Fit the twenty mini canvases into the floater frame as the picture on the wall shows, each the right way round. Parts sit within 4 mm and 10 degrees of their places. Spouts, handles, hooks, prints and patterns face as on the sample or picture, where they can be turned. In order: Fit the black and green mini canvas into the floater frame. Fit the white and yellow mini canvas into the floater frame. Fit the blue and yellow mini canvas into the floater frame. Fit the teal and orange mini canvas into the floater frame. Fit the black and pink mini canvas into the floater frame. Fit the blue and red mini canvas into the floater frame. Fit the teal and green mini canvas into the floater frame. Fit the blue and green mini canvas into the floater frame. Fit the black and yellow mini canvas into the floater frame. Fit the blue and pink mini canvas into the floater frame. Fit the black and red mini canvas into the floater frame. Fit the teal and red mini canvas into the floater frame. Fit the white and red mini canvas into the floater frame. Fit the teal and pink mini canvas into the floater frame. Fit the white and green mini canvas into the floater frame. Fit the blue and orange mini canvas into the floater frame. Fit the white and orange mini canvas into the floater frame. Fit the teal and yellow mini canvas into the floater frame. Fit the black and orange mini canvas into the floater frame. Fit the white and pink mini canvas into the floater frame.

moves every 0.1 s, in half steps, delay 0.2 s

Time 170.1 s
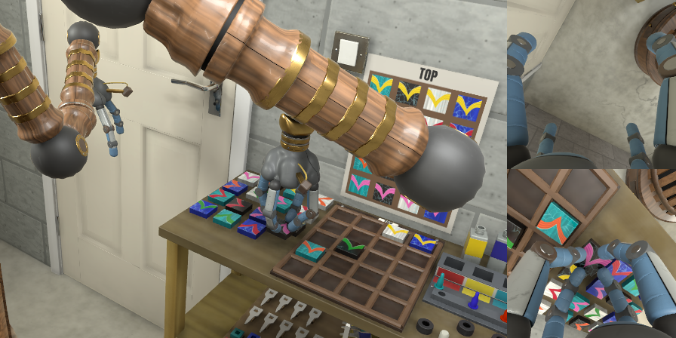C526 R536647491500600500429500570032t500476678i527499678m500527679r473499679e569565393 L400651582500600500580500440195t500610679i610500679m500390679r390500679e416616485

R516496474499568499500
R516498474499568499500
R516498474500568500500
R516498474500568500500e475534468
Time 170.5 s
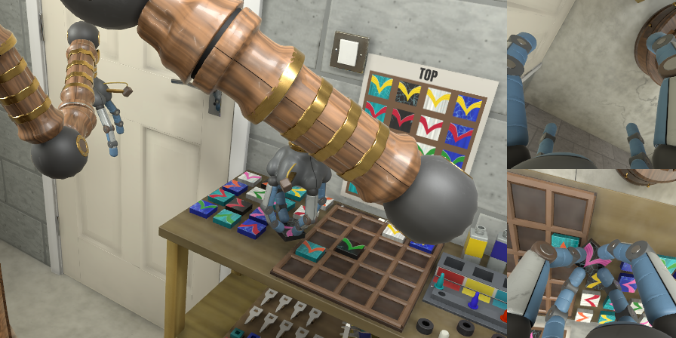C526 R539646486500600500467500594031t500476678i527499678m500527678r473499679e564573385 L400651582500600500580500440195t500610679i610500679m500390679r390500679e416616485

R515500475500568500500e474532473
R515500475499568499500
R516498474499566499500
R516498474500566500500
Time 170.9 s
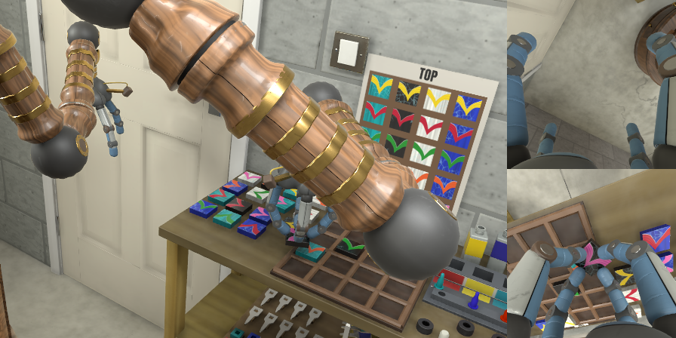C526 R544646480500600500525500597031t500476678i527499678m500527678r473499679e557581377 L400651582500600500580500440195t500610679i610500679m500390679r390500679e416616485

R513500474500568500500
R513500474499568499500e481518479
R516498474499568499500t500509495i484501492m500484492r517501491e495500479
R518498475499568499500e502492477
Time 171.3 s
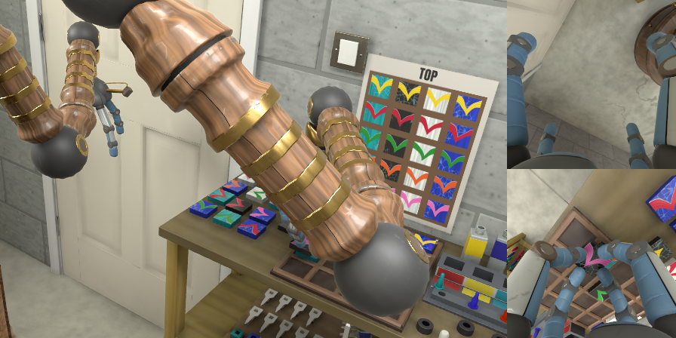C526 R547646475499600500565500576031t500476678i527499678m500527678r473499679e550588371 L400651582500600500580500440195t500610679i610500679m500390679r390500679e416616485

R516498474500568500500e499496477
R516498474500566500500e488508478
R513498474500566500500e492500479
R513498474499568499500e494498480
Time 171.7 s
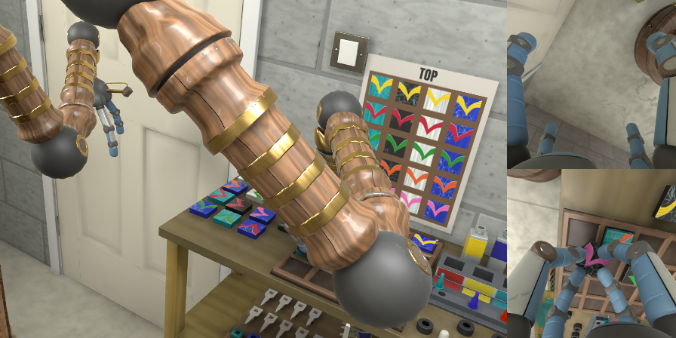C526 R551646468499600500596501528031t500476678i527499678m500527679r473499679e549588366 L400651582500600500580500440195t500610679i610500679m500390679r390500679e416616485

R516498474499568499500e498494479
R515502475500568500500e488506481
R515506475501566499500e487506479
R511516480501554499500e494500480
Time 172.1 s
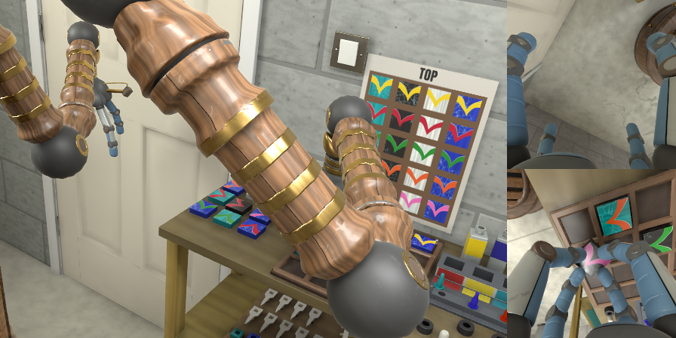C526 R555646463500600500598500482031t500476678i527499678m500527679r473499679e547588360 L400651582500600500580500440195t500610679i610500679m500390679r390500679e416616485

R509524484500540500500e491504489
R504524490500524500500e487512496
R500518494500512500500
R499508499t500508496i486501493m500486493r515501492
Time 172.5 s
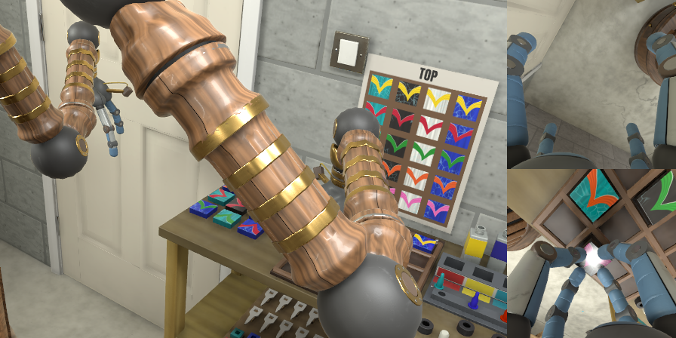C526 R557651460500600500588500452031t500476678i527499678m500527679r473499679e544590357 L400651582500600500580500440195t500610679i610500679m500390679r390500679e416616485

Rt500506497i489501494m500488494r513501494
R497498500
hold
hold
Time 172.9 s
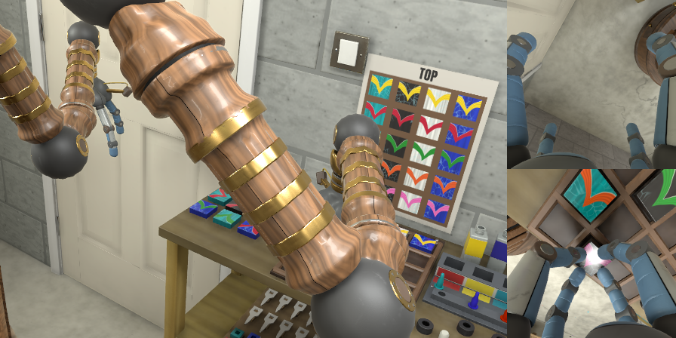C526 R557653460500600500587500451032t500476678i527499678m500527678r473499679e543590357 L400651582500600500580500440195t500610679i610500679m500390679r390500679e416616485

R496500502500502500500
R496502504500504500500
R496504504
R496504502
R496504499
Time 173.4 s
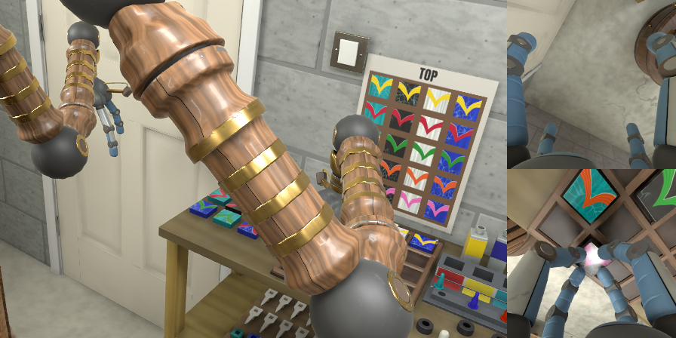C526 R557653461500600500586500449032t500476678i527499678m500527678r473499679e543591358 L400651582500600500580500440195t500610679i610500679m500390679r390500679e416616485

R499504499
R499502499
Rt500507497i487501494m500487494r514501493
Rt500506497i488501495m500488494
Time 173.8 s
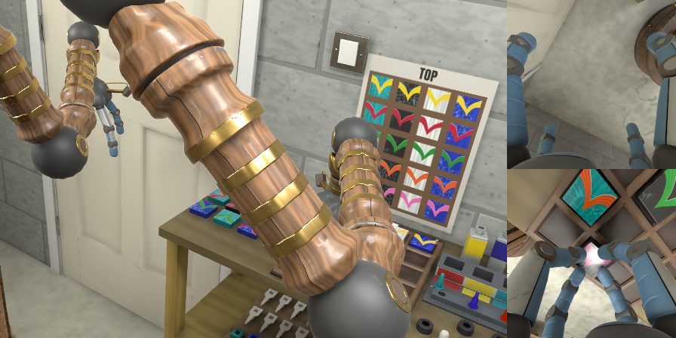C526 R557655460500600500586500449032t500476678i527499678m500527678r473499679e542592357 L400651582500600500580500440195t500610679i610500679m500390679r390500679e416616485

hold
Rr513501494
R497500500t500502498i493501496m500492496r508501495
Rt500496500i500501499m500500499r500501498
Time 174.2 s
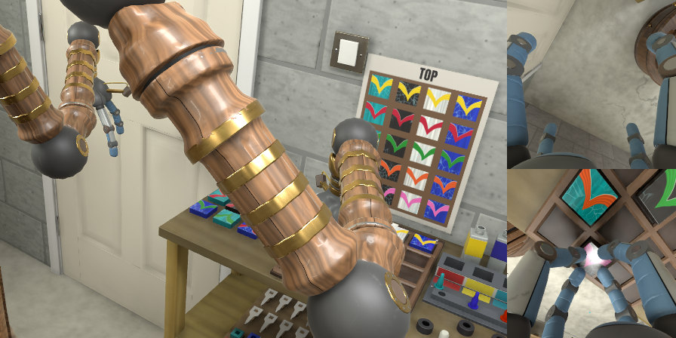C526 R557655460500600500586500449032t500476678i527499678m500527678r473499679e542592357 L400651582500600500580500440195t500610679i610500679m500390679r390500679e416616485

Rt500491501i506501500m500506500r494501500
R497494500t500491502i507501501m500508501r493501501
R492486506m500507501
R483476515i503500501
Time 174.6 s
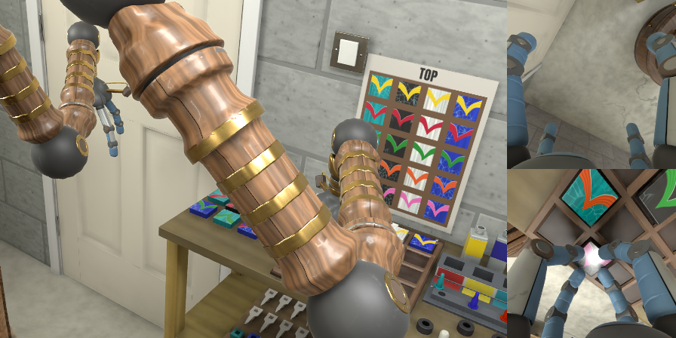C526 R557655461500600500586500449043t500468678i531500678m500531678r469500678e542592358 L400651582500600500580500440195t500610679i610500679m500390679r390500679e416616485

R468470531i501500500m500501500r499500500
R452470548e520498552
R436480566e540480568
R423490579e535488585
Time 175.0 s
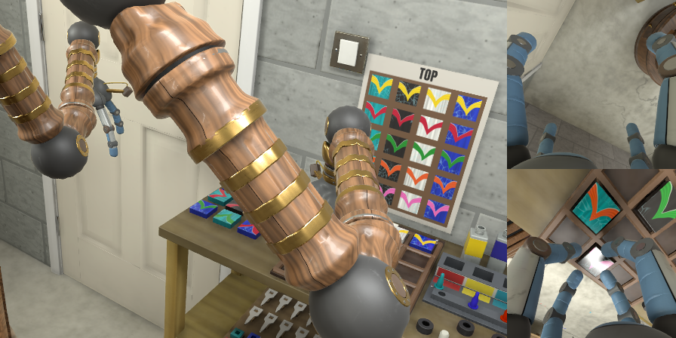C526 R551649467500600500586500449048t500466679i534500679m500534679r466500679e545592364 L400651582500600500580500440195t500610679i610500679m500390679r390500679e416616485

R418496585500498500500e512510596
R416500586e495522599
R418506585501498499500e489520599
R421512582e485520595
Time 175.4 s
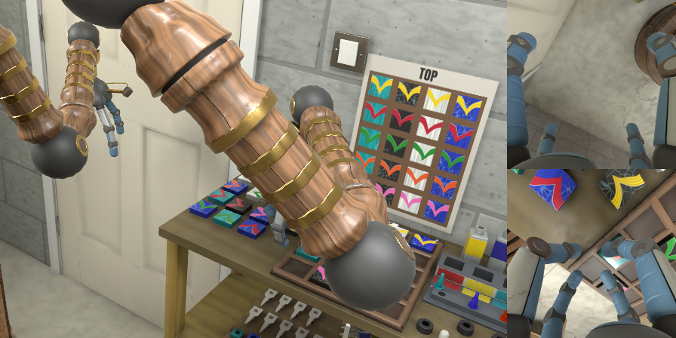C526 R534648486500600499586500450048t500466679i534500679m500534679r466500679e549592384 L400651582500600500580500440195t500610679i610500679m500390679r390500679e416616485

R433522569e480516577
R449532551e479514554
R470528529
R486518512
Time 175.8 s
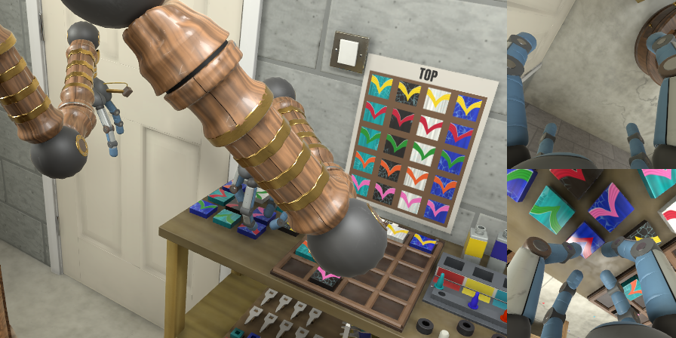C526 R520653501500600499587499450048t500466679i534500679m500534679r466500679e545596401 L400651582500600500580500440195t500610679i610500679m500390679r390500679e415616485

R497508503
R499502499
hold
hold
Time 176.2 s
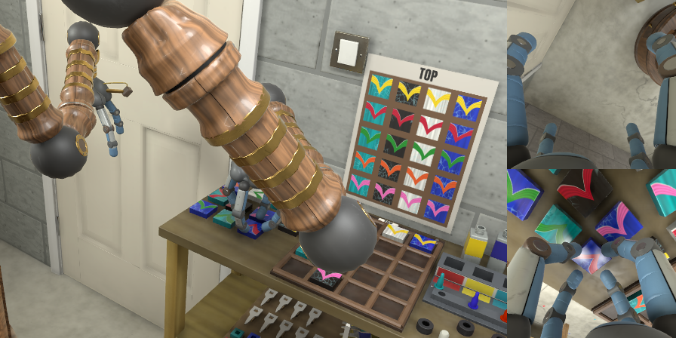C526 R518656503500600500587499450048t500466679i534500679m500534679r466500679e544597403 L400651582500600500580500440195t500610679i610500679m500390679r390500679e415616485

R499506499t500504500i498500500m500497500r503500500
R499512499t500506500i495500500m500495500r505500500
Rt500506500r505500500
Rt500505500i495500500m500495500r505500500
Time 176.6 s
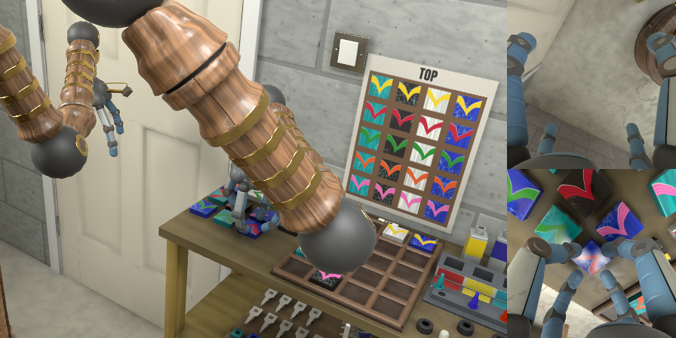C526 R518658503500600500587500450041t500470679i531500679m500531679r469500679e543597402 L400651582500600500580500440195t500610679i610500679m500390679r390500679e415616485

R501500499t500502499i499500499m500498499r501500499
Rt500506497i493500497m500492497r507500497
Rt500507496i491500496m500491496r509500496
R499500499t500507498i491500497m500491497r509500497
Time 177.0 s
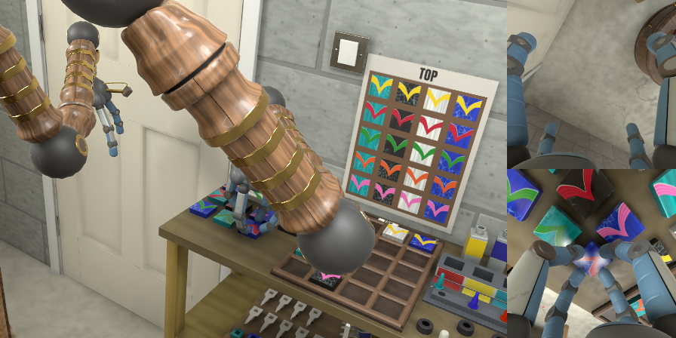C526 R518657503500600500587500450033t500474678i528500678m500527678r473500678e543597402 L400651582500600500580500440195t500610679i610500679m500390679r390500679e415616485

R499494499t500505498i491501496m500491496r509500496
R499486499500498500500t500506498i490501496m500490496r510500496
R504474498500494500500t500507497i488500495m500489495r512500495
R511464497500488500500t500508496i487500494m500488494r513500494e523478505
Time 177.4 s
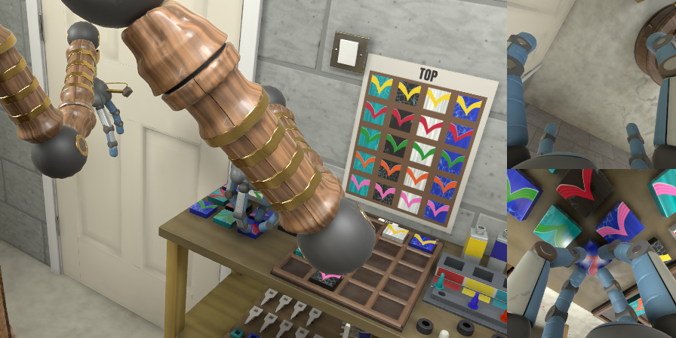C526 R518656503500600500587500451032t500476678i528500678m500527678r473500678e543597402 L400651582500600500580500440195t500610679i610500679m500390679r390500679e416616485

R522462494500476500500i486500493m500487493r514500493e535466503
R535462492500464500500t500510495i485500493m500486493r515500493
R551470490500450500500i484500492m500485492r516500492
R562480490500440500500
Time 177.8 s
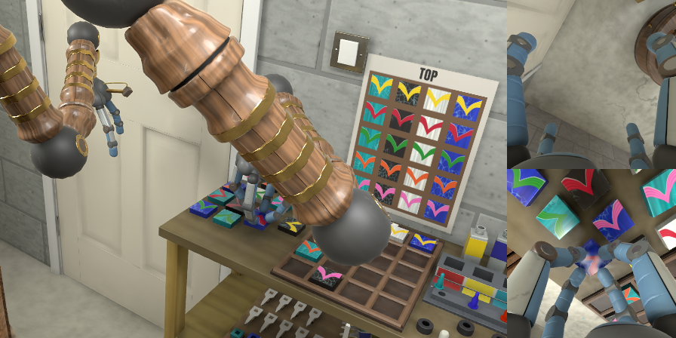C526 R525647502500600500596500472031t500475678i528500678m500527678r473500678e550591402 L400651582500600500580500440195t500610679i610500679m500390679r390500679e416616485

R566490488499434499500e551438487
R565496487497434500500m500485493e548438487
R566498488499436501500i485500493m500486493e541444486
R566498488500434500500r515500493e533448485
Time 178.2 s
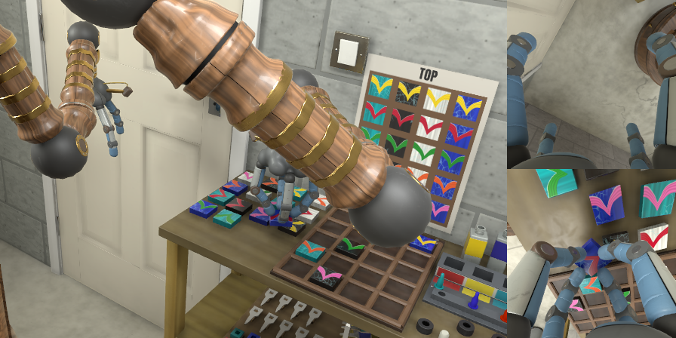C526 R540646499501600499598500520031t500475678i528500678m500527678r473500678e561578398 L400651582500600500580500440195t500610679i610500679m500390679r390500679e416616485

R565496489500434500500t500509495e531448488
R563498488500434500500e528450491
R565498487499434499500e525452491
R566496488499434499500e522454494
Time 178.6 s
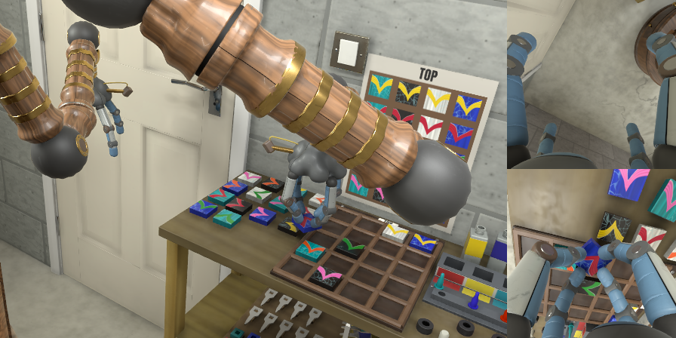C526 R554646496501600499576500565032t500475678i528500678m500527678r473500679e568567394 L400651582500600500580500440195t500610679i610500679m500390679r390500679e416616485

R565498489500434500500e521456495
R563498488500434500500t500510495i484500492m500485492r516500492
R565496487499434499500
R565496487499434499500
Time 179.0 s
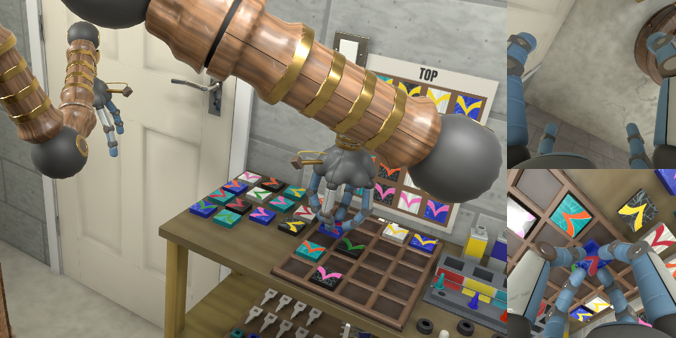C526 R567646494501600499540500591032t500475678i528500678m500527678r473500679e572557392 L400651582500600500580500440195t500610679i610500679m500390679r390500679e416616485

R565498489499436499500
R565498489500436500500e511466505
R563496488500434500500
R563496488499434499500
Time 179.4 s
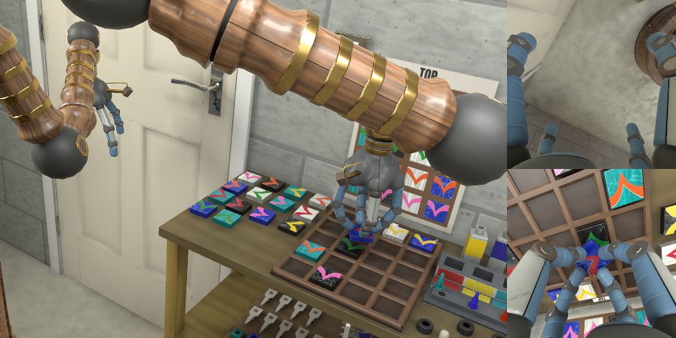C526 R582646492501600499492501600032t500475678i528500678m500527678r473500679e575550391 L400651582500600500580500440195t500610679i610500679m500390679r390500679e416616485

R563498488499434499500
R565498489499434499500e506480514
R563500488499434499500e506480517
R560506488499436499500e503488517
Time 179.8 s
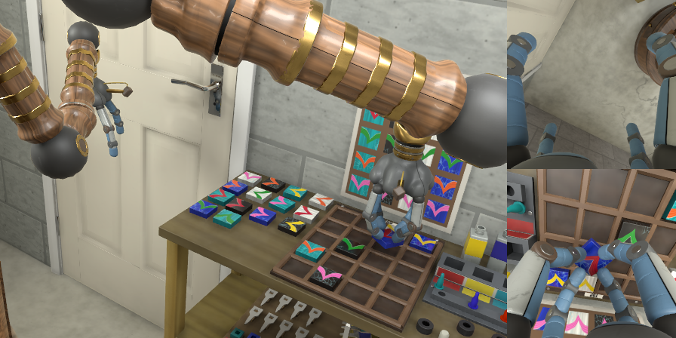C526 R599646489502600499440502580032t500475678i528500678m500527678r473500679e577544391 L400651582500600500580500440195t500610679i610500679m500390679r390500679e415616485

R552516491499446499500
R537524493499460499500
R520524497500476500500
R508516497501488499500
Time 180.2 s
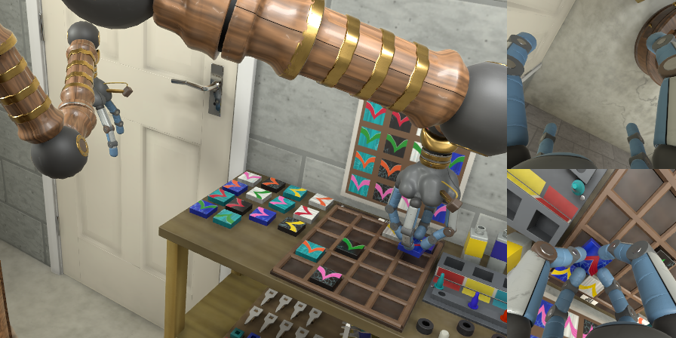C526 R608650487502600498416502555032t500475678i528500678m500527678r473500679e577544394 L400651582500600500580500440195t500610679i610500679m500390679r390500679e415616485

R500506497500496497500
R497500497
hold
hold
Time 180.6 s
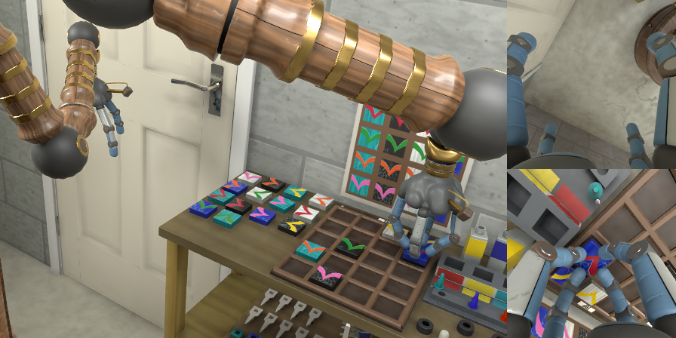C526 R610652486502600499413503550032t500475678i528500678m500527678r473500679e576545395 L400651582500600500580500440195t500610679i610500679m500390679r390500679e415616485

R497502503
R497508503
R496508502
R497506500
hold
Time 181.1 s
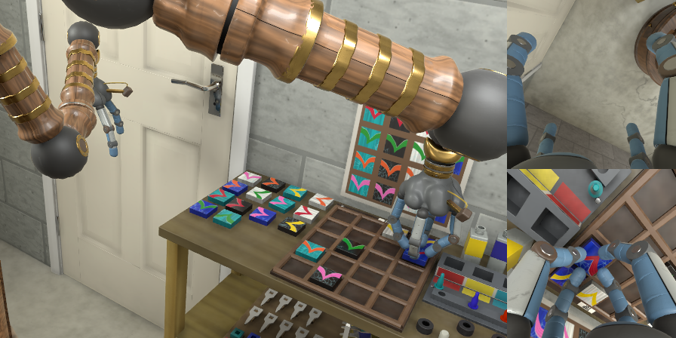C526 R610654487502600498414503550032t500475678i528500678m500527678r473500679e576546395 L400651582500600500580500440195t500610679i610500679m500390679r390500679e415616485

hold
hold
hold
hold
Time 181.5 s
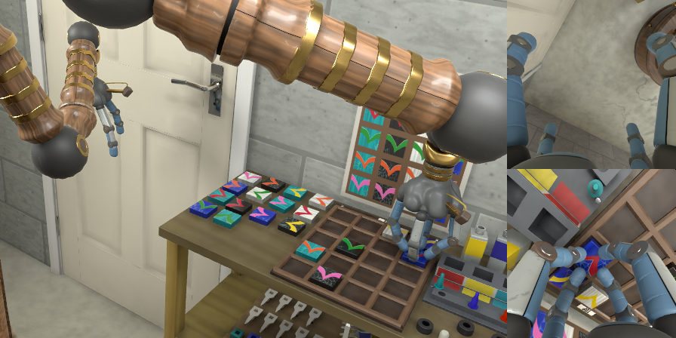C526 R610655487502600499414503550032t500475678i528500678m500527678r473500679e576546396 L400651582500600500580500440195t500610679i610500679m500390679r390500679e415616485

R497496500
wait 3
Rt500508495i486500493m500487493r514500492
R499500499t500501498i494500497m500495497r506500497
R499498499t500494500i503500500m500504500r496500500
R494492500t500491501i506501501m500507501r493501501
R487484502500496500500t500491502i507501501m500509502r492501501
R477476504500492500500t500496501i505500501m500505501r495500501
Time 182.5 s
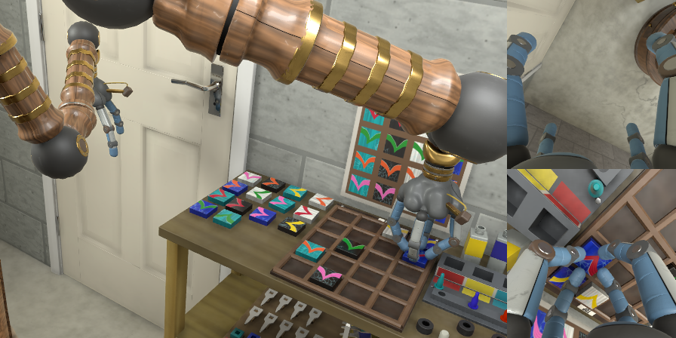C526 R610654487502600499414503550039t500470678i530500678m500529678r471500678e576546396 L400651582500600500580500440195t500610679i610500679m500390679r390500679e415616485

R456470508500482500500i502500500e506480500
R434470512500472500500e506480500
R409478519499462501500e503486506
R389488522499454501500e502492516
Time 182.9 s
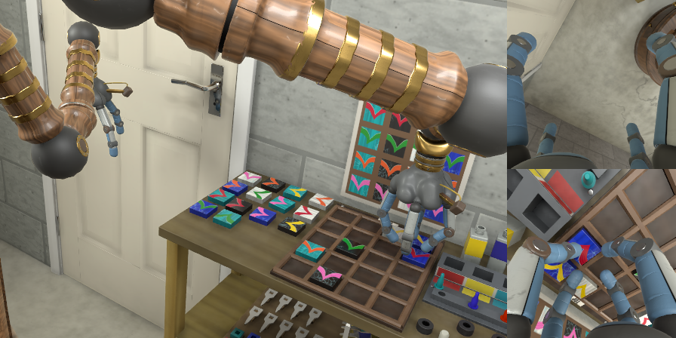C526 R599648490503600499406503535048t500466679i534500679m500534679r466500679e577542394 L400651582500600500580500440195t500610679i610500679m500390679r390500679e415616485

R381496525499450501500e499498524
R383496525500450503500e498500531
R383498525499452504500e498498537
R383498525499452501500
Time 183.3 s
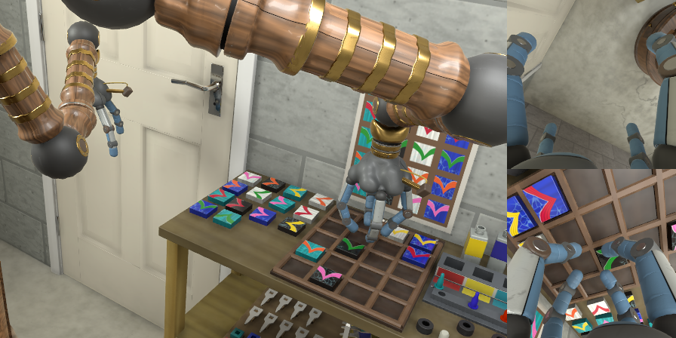C526 R577648495502600499400502502048t500466679i534500679m500534679r466500679e577541397 L400651582500600500580500440195t500610679i610500679m500390679r390500679e415616485

R383498525499450501500
R382498524500450503500
R382500524500452503500e491502560
R383498525499452501500e488498568
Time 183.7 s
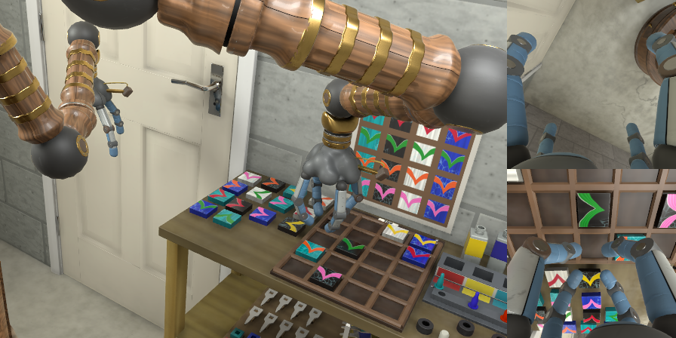C526 R552648500502600499406501465048t500466679i534500679m500534679r466500679e577541406 L400651582500600500580500440195t500610679i610500679m500390679r390500679e416616485

R383498525499450501500e484502573
R382500524500450503500e480506574
R383506525500452503500e474510577
R389512525501454501500e469512580
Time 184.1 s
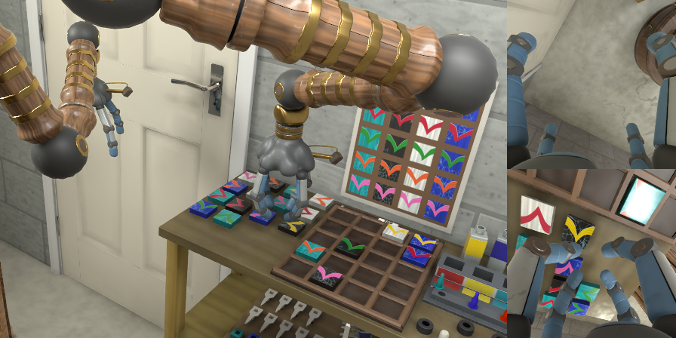C526 R526648506501600499426500433048t500466679i534500679m500534679r466500679e574541422 L400651582500600500580500440195t500610679i610500679m500390679r390500679e416616485

R406524519501460501500e468518569
R428532512501470501500e472526550
R458528507501482501500
R479518502501492501500
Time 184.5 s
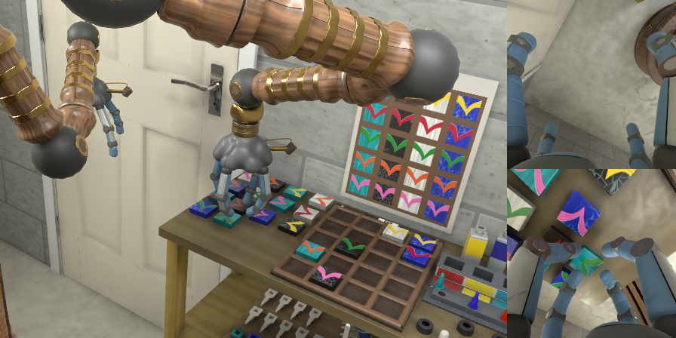C526 R506653511501600500449500414048t500466679i534500679m500534679r466500679e567544437 L400651582500600500580500440195t500610679i610500679m500390679r390500679e416616485

hold
R499500499500500500500
hold
hold
